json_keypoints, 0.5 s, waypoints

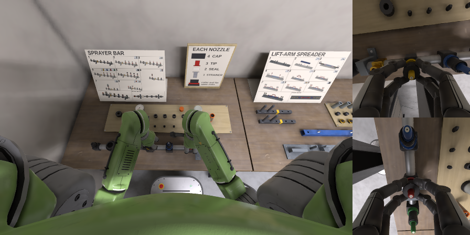R 298 -64 107, 0 0 -100, 100 -4 0, 10, tips 19 -14 146, 18 12 145, -18 15 146, -18 -13 145. L 298 137 106, 0 1 -100, -15 -99 -1, 18, tips 22 15 146, 18 -19 147, -18 -10 145, -18 18 146. Base. Head 0 63. Camera 93 1 799, 45 0 -89, 0 -100 0
{"right": {"points": [298.4, -64.3, 227.5, 283.5, -63.3, 107.5, 313.3, -64.6, 107.5], "thumb": [19.3, -13.7, 145.8], "index": [18.4, 12.1, 145.2], "middle": [-18.4, 15.4, 146.0], "ring": [-18.4, -13.5, 145.4]}, "left": {"points": [297.9, 135.9, 226.5, 295.1, 117.9, 106.3, 300.9, 155.7, 106.6], "thumb": [22.0, 15.4, 146.0], "index": [18.4, -18.8, 146.8], "middle": [-18.4, -10.0, 144.8], "ring": [-18.4, 18.4, 146.2]}, "base": [0.0, 0.0, 0.000], "head": [0.001, 1.101]}

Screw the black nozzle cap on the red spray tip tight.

{"right": {"points": [299.1, -65.3, 238.4, 272.4, -63.7, 118.4, 325.7, -66.6, 118.4], "thumb": [18.4, -25.7, 146.0], "index": [18.4, 25.8, 146.2], "middle": [-18.4, 24.0, 146.0], "ring": [-18.4, -26.3, 146.4]}, "left": {"points": [299.8, 134.8, 237.1, 296.2, 110.7, 116.8, 304.2, 160.8, 117.3], "thumb": [18.0, 23.6, 146.6], "index": [18.4, -23.6, 146.7], "middle": [-18.4, -24.3, 146.5], "ring": [-18.4, 23.0, 146.8]}, "base": [-0.1, 0.0, 0.000]}
